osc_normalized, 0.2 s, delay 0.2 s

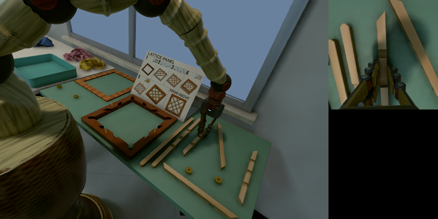R 594 -457 25, 1 0 -100, -15 -99 0, 18. Base. Camera -67 -546 567, 73 37 -57, 52 -85 12

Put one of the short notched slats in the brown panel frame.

[-0.013, 0.039, 0.169, 0.009, 0.009, -0.042, 0.87, 0.000, 0.000, 0.000]
